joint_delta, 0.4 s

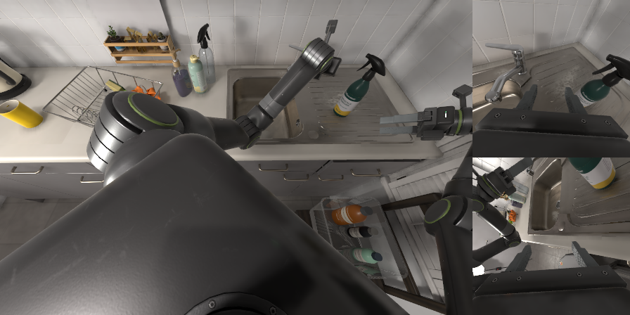R joints 63 12 41 71 -107 -22, 657 -67 175, -25 78 -57, 57 -35 -74, 82. L joints 43 7 90 -3 -78 -158, 745 214 192, 81 6 -58, 16 -98 12, 56. Torso joints 775. Camera 104 45 572, 33 32 -89, 70 -71 0

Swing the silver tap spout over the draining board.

R500500500500500500500 L555671463709337565446
